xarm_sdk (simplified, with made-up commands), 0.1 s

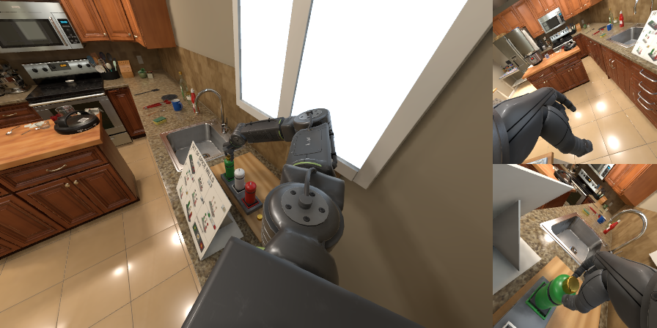R 436 -621 1093, -2 1 -100, 88 -48 -2, 17, tips 13 19 104, 14 60 106, 6 38 52, -8 36 47, -19 36 42. L 426 346 1253, -9 -24 -97, -94 34 0, 37, tips 12 -5 104, 13 -73 106, 5 -37 62, -9 -34 55, -18 -33 50. Base. Head -65 42. Camera 87 -77 1621, 32 -68 -67, -91 -42 0
right.set_servo_cartesian([435.7, -621.4, 1093.0, -178.7, 0.0, 61.3])
right.set_gripper_position(179)
right.move_thumb(12.8, 19.3, 104.3)
right.move_index(14.0, 60.2, 105.5)
right.move_middle(5.6, 37.5, 52.3)
right.move_ring(-8.2, 35.9, 46.7)
right.move_little(-18.6, 35.5, 42.5)
left.set_servo_cartesian([426.0, 345.7, 1253.1, 179.8, -14.9, -109.8])
left.set_gripper_position(387)
left.move_thumb(12.3, -5.3, 104.5)
left.move_index(12.9, -72.5, 105.6)
left.move_middle(5.5, -36.7, 62.4)
left.move_ring(-8.7, -33.9, 55.5)
left.move_little(-18.2, -33.0, 50.1)
base.move(0.0, 0.0, 0.0)
head.move(-65.0, 41.7)

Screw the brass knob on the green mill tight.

right.set_servo_cartesian([436.7, -623.4, 1094.7, -179.7, -0.3, 87.2])
right.set_gripper_position(176)
right.move_thumb(13.1, 19.1, 104.4)
right.move_index(13.8, 59.0, 105.3)
right.move_middle(5.5, 37.5, 52.2)
right.move_ring(-8.3, 36.0, 46.5)
right.move_little(-18.3, 35.5, 42.5)
left.set_servo_cartesian([425.8, 345.8, 1253.2, 179.8, -14.8, -109.9])
left.set_gripper_position(389)
left.move_thumb(12.2, -4.6, 104.5)
left.move_index(12.9, -73.2, 105.6)
left.move_middle(4.7, -36.2, 62.2)
left.move_ring(-8.7, -34.0, 55.6)
left.move_little(-18.0, -33.1, 50.1)
base.move(0.1, -0.1, 0.0)
